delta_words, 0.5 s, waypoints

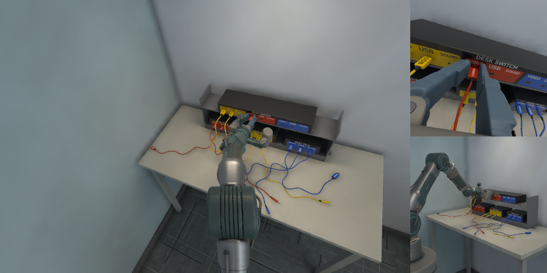R 120 746 697, 43 30 85, 89 2 -46, 18. Base. Camera 945, -10 77 63, 99 13 0

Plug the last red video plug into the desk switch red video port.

R right 1 up 2 near 1 tipaway 0 open 15 B500500500
